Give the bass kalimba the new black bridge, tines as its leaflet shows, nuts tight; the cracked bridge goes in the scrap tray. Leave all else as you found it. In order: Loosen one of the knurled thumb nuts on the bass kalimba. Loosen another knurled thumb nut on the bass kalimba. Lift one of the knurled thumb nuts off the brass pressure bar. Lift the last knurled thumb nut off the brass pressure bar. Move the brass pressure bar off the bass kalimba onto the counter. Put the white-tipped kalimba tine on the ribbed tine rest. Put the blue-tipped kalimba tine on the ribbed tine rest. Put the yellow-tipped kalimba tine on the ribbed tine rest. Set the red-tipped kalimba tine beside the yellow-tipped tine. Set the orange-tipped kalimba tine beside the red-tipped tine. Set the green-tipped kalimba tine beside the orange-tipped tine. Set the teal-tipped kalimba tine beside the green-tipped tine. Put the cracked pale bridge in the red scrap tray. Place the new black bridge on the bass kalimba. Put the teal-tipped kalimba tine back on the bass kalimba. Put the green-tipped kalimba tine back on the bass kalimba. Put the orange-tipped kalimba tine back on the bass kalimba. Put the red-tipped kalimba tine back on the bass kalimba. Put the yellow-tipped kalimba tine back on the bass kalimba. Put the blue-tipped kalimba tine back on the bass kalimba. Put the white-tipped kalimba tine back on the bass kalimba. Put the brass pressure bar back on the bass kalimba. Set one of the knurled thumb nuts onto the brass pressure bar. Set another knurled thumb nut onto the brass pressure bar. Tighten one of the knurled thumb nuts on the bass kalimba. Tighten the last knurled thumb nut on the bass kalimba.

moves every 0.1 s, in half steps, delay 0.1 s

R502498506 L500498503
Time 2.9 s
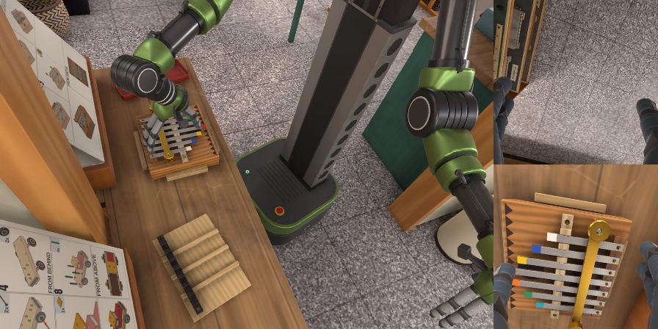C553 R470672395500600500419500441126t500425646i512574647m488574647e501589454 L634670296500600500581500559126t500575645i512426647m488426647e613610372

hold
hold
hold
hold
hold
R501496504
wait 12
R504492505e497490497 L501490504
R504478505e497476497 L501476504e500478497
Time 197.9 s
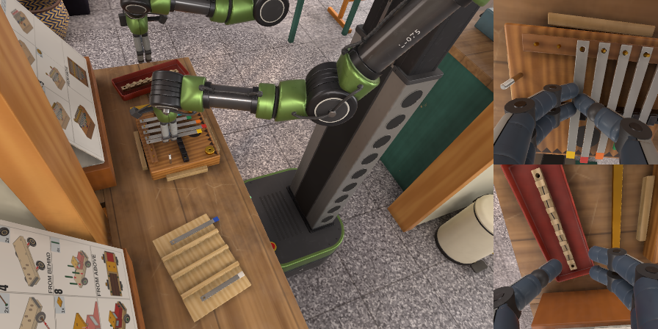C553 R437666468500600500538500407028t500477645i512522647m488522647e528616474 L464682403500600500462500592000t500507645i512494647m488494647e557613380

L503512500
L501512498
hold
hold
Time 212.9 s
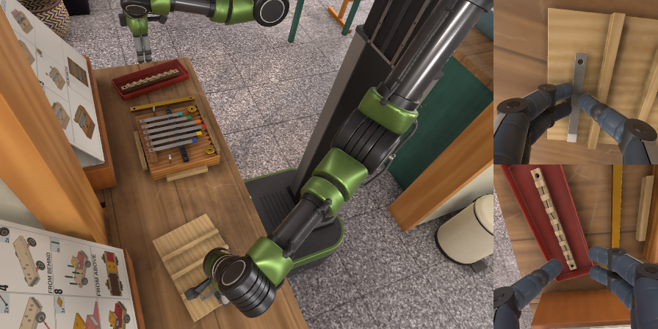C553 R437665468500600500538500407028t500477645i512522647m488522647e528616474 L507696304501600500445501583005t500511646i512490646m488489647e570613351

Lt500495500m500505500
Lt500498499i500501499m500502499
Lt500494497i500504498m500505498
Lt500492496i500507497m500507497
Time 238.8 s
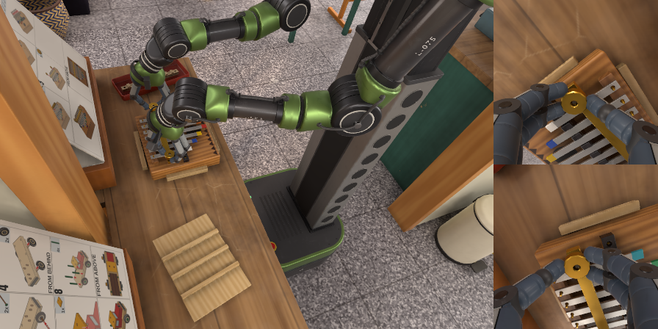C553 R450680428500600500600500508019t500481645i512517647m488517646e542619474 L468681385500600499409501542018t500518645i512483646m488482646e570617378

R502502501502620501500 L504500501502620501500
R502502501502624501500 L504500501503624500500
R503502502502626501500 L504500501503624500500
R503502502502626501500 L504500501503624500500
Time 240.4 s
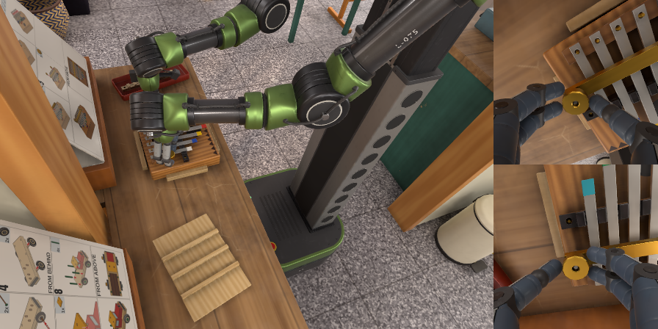C553 R450681428501600500545499411029t500475645i512522647m488522646e528615463 L468681385501600499505501600029t500524646i512478647m488478646e552611375

R502498501500378503500t500498500i500504500 L500498503500376503500t500503500
R500498500499378502500 L499498502500376503500m500498500
R500498500499376502500 L499498502500378503500
R500498500499376502500 L500498500500378503500
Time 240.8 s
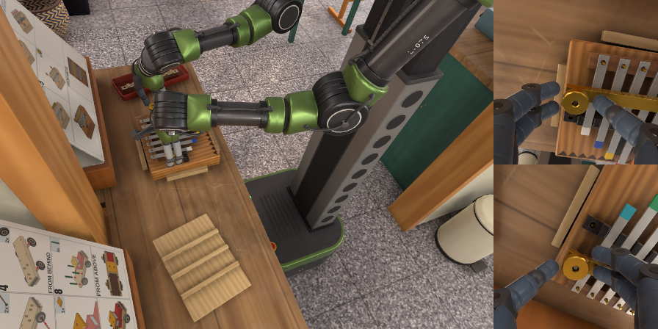C553 R450681428501600500587499450035t500473645i512525647m488525646e535617468 L468681385501600499449501586035t500527646i512475647m488475646e561614375

R500498500499378502500t500503500i500497500m500497500 L500498500500380503500t500496500i500504500m500503500
R500498500499394504500t500511500i500488500m500489500 L500498503500394503500t500488500i500511500m500512500
R500496500499416504500t500511500m500489500 L499498502500416503500t500488500i500511500
R499498502498462503500t500501500i500498500m500499500 L500498503500460503500t500496499i500503499m500502499
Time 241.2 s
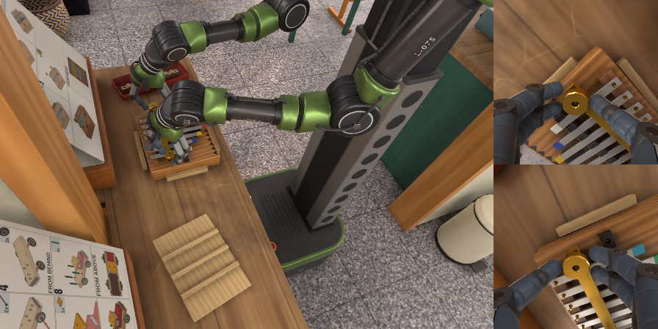C553 R450681428501600501599499512024t500479645i512520647m488520646e541619473 L468681385501600500408501540023t500521646i512481647m488480647e569617377

R500498500499508502500t500503498i500498498m500499499 L502498501499506502500t500494497i500504498m500503498
R502500501500556500500t500508496i500494497m500496498 L503500502500554500500t500489494i500508496m500507496
R502498501500588500500t500507497i500495497m500495498 L503498502500588500500t500488495i500509496m500508497
R503498502500610500500t500507498i500494498m500494498 L503498502500610500500t500488496i500510497m500508498
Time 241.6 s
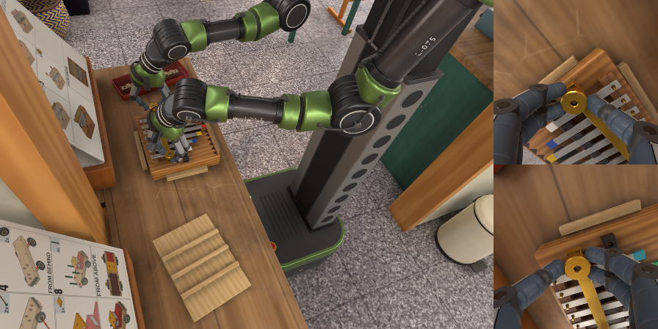C553 R450681428501600500600499508020t500481644i512518646m488518646e542619474 L468681385501600500409501543019t500519645i512482646m488482645e570617378

R503498502502620501500t500508498i500493498m500494498 L504496501502620501500
R503496502502624501500t500510497m500493498 L504496501502624501500
R502496501502624501500t500511496i500492498m500492498 L504496501503624500500i500510497
R503498502502624501500 L503496502503624500500
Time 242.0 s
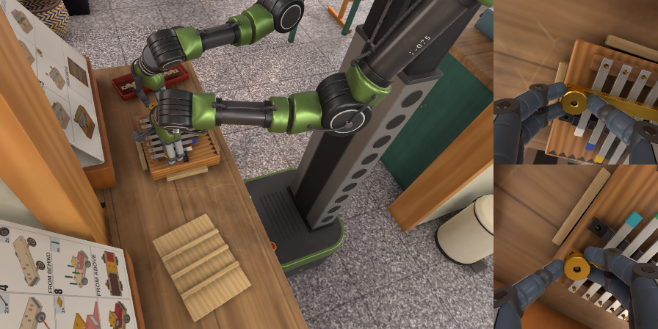C553 R450681429501600499585499447019t500481644i512517646m488518646e537618470 L468681386500600499452501588019t500519645i512482646m488483646e564615376

R503498502502624501500 L502496501503624500500
R504498501503624500500 L504496501503624500500
R504496501503622500500 L504496501503622500500
R503496500503606500500 L504496501501606498500
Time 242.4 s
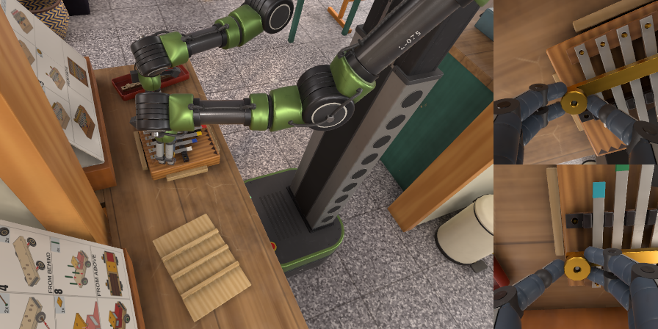C553 R450681429500600499534499406019t500481644i512517646m488517646e528615463 L468681386500600499517501598019t500519645i512482646m488483646e552610375

R503496500503584500500t500508497i500494498m500494498 L504496501501584498500t500491496i500508497m500506498
R503496500501540498500t500503499i500498499m500498499 L503496502501540498500t500497499i500503499m500502499
R503496500500494500500t500499500i500501500m500501500 L502496501500494500500t500501500i500499500m500499500
R502498501500446500500t500498500i500502500m500502500 L502496501500446500500t500502500i500498500m500498500
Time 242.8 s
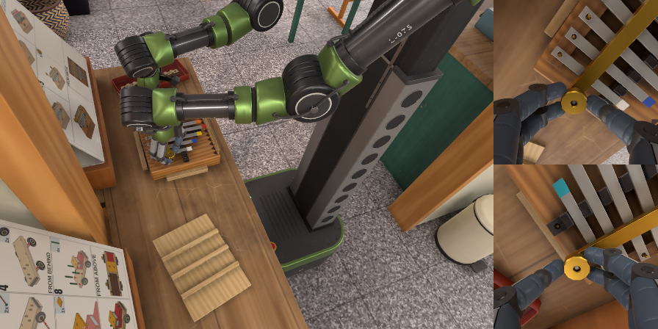C553 R450681429500600500495500400021t500480644i512518646m488518646e521612459 L469681386500600500554500584021t500519645i512481647m488482646e544606375

R502498501500410500500t500497500i500503500m500503500 L502498501500410500500t500503500i500497500m500497500
R502498501500390500500t500496500i500504500m500504500 L502498501500390500500t500504500i500496500m500497500
R500498500500380500500t500497500m500504500 L502500501500380500500t500505500i500495500m500495500
R500498500500378500500i500504500m500504500 L500498500502378501500
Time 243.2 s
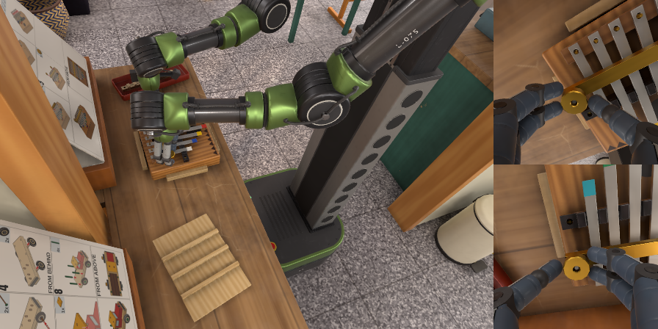C553 R450681429501600500538499407028t500476645i512521646m488521646e526614461 L468681386501600499513501599027t500523645i512478647m488479646e550609375

R500498500500376503500t500499500i500503500m500503500 L500498500500376503500t500503500
R500498500500376503500t500498500 L500498500500376503500
R500498500500376503500t500498501 L502498501500376503500
R501498498499378502500i500501500m500501500 L502498501500378503500
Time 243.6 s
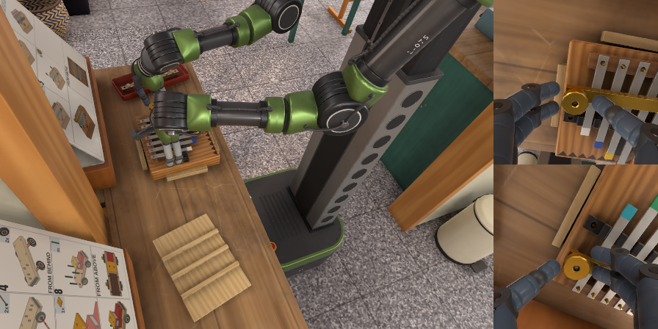C553 R450681428501600500587499451033t500475645i512524646m488524646e535617468 L468681385501600499449501586034t500526645i512475647m488475646e561614375

R501498498499380502500t500502501i500497501m500498501 L500498500500380503500t500497500i500503500m500503500
R500498500498394503500t500511500i500489500m500489500 L499498502500394503500t500489500i500512500m500511500
R499496502498416503500t500512500i500489500m500489500 L499498502500416503500
R499496502498460503500t500504499i500497499m500497499 L500498503500460503500t500498500i500502500m500501500
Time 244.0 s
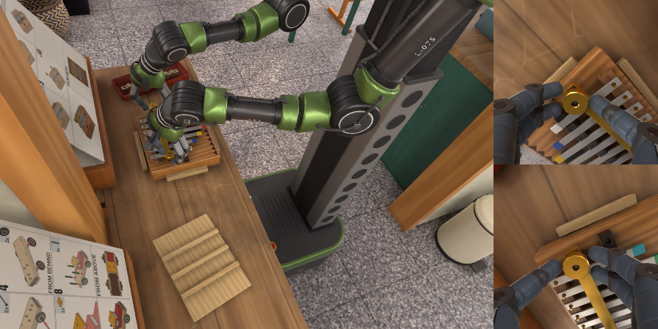C553 R450681428501600501599499516021t500480646i512519647m488518647e542619474 L468681385501600500406501535021t500520646i512482647m488482647e570617378

R502498501499506502500t500506497i500495497m500497498 L502498501499506502500t500496498i500502498m500502499
R502498501500554500500t500510495i500491496m500493497 L502500501500554500500t500492496i500506497m500506497
R502498501500590500500t500511495m500492497 L503500502500590500500t500491496i500507497
R502498501500610500500t500511496i500490497m500491497 L503498502500610500500t500490497i500508498m500508498
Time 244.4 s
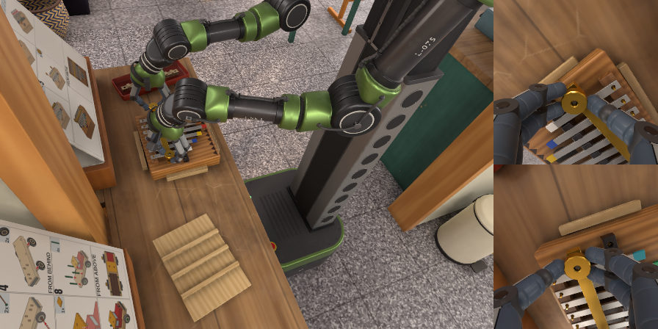C553 R450681428501600500600499508020t500481645i512518646m488518646e542619474 L468681385501600500409501542020t500519645i512482646m488482646e570617378

R503496502502620501500 L503496502502620501500t500490497i500508498m500508498
R503496502502624501500m500492498 L503496502502624501500t500489496i500509497
R503496502503624502500m500493498 L503498502503624500500m500508497
R503496502503624502500 L504498501503624500500t500489496
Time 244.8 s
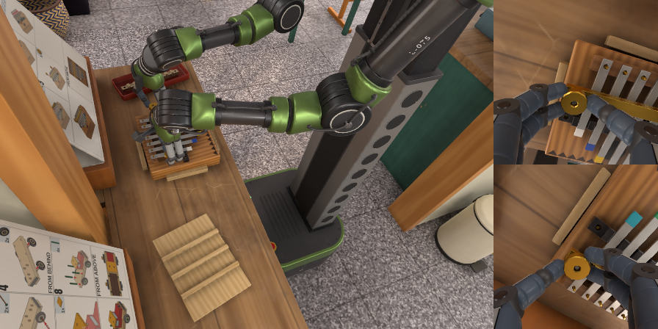C553 R450681429501600499585499447019t500481645i512518646m488517646e537618470 L468681386500600499452501588019t500519644i512483646m488482646e564615376

R503496502502624501500 L504496501503624500500
R503496502502624501500 L504496501503624500500
R504496501501622498500 L504496501503622500500
R504496501501606498500 L504496501501606498500
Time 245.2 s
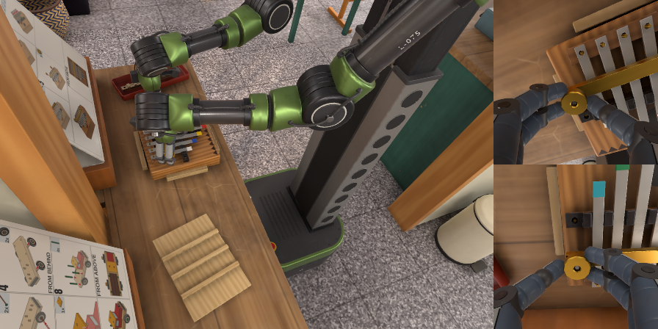C553 R450681429500600499534499406019t500481645i512518646m488517646e528615463 L468681386500600499518501598019t500519644i512483646m488483646e552610375

R504496501501586498500 L504496501501586498500
R504496501503556500500 L504496501501556498500
hold
hold
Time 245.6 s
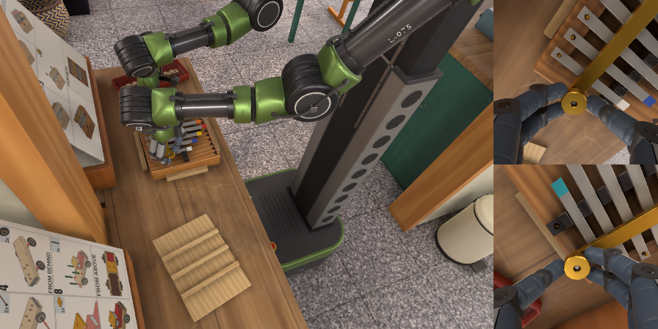C553 R450681429500600500489500401019t500481645i512518646m488517646e521612459 L468681386500600500559500581019t500519644i512483646m488482646e543606375

R504496501500504500500
hold
hold
R503496500500482500500t500509497i500493498m500494498 L504496501500482500500t500492497i500507498m500507498
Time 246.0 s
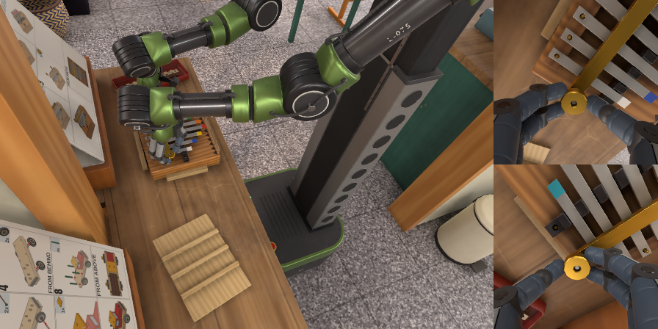C553 R450681429500600500486500401019t500481645i512518646m488517646e520611459 L468681386500600500561500579019t500519644i512483646m488482646e542605375

R503496500500460500500t500503499i500497499m500498499 L502496501500460500500t500497499i500503499m500503499
R502496501500428500500t500499500i500501500m500501500 L502498501499428502500t500501500i500499500m500499500
R502498501500402500500t500498500i500502500m500502500 L502498501499404502500t500502500i500498500m500498500
R502498501500386500500t500497500i500503500m500503500 L503498500500388500500t500503500i500497500m500497500
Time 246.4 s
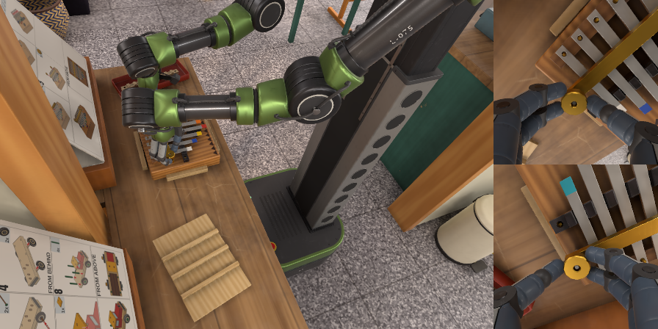C553 R450681429500600500509500400022t500480645i512519646m488518646e522612459 L468681386500600499541500591021t500520645i512482646m488481646e545606375

R502498501500378500500t500496500i500504500m500504500 L503498500502380501500t500504500i500496500m500497500
R500498500499378502500t500495500i500505500m500506500 L502498501502378501500i500496500m500497500
R500498500500376503500 L500498503502376501500i500496500m500497500
R500498500500376503500 L500498503500376503500t500502500i500497500
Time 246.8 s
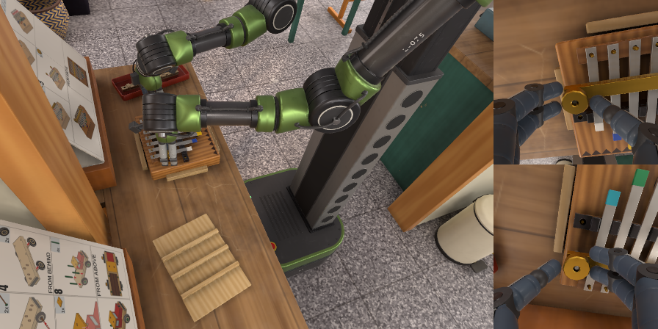C553 R450681429501600500567499426031t500475645i512523646m488523646e531616465 L468681385501600499479501598029t500524645i512478646m488477646e556612375

R499498502500376503500 L502498501500376503500m500498500
R499498502499378502500i500501500 L502498501500376503500t500502501
R500496500498380503500t500503500i500496500m500497500 L500498500500380503500t500498501i500504500m500504500
R500496500498396503500t500511500i500489500m500489500 L500498500500396503500t500490500i500511500m500511500
